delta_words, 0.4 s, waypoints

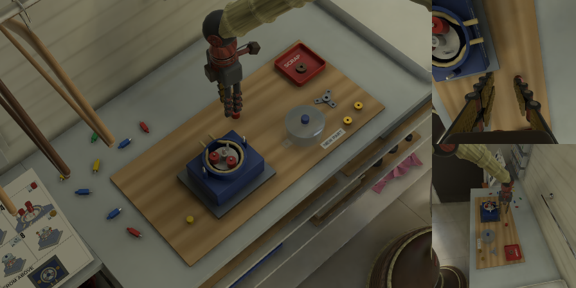R -61 1416 1036, 1 100 0, -49 1 87, 34. Camera 1563, -5 84 54, 100 7 0

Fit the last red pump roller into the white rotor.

R right 14 down 73 away 54 ccw 11
